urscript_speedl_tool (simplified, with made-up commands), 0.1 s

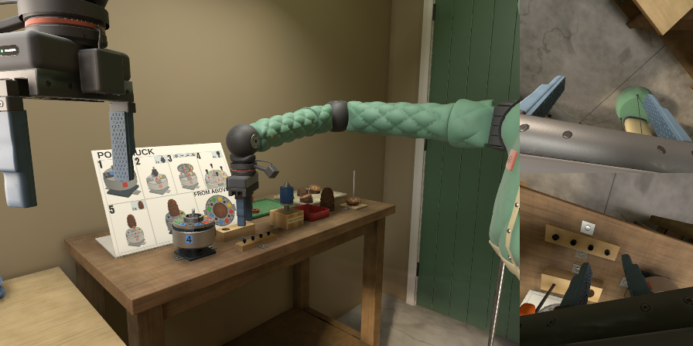R -43 266 906, 1 100 0, -29 0 -96, 43. L -169 55 326, 0 100 0, 30 0 95, 110. Base. Camera 350, 0 16 99, 100 1 0

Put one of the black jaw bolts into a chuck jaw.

right: speedl(in_tool([0.001, 0.002, 0.009, -0.01, -0.07, 0.00]), a=5)
right: rq_move(210)
left: speedl(in_tool([0.000, 0.000, 0.000, 0.00, 0.00, 0.00]), a=5)
left: rq_move(0)
set_base([0.000, 0.000, 0.00])
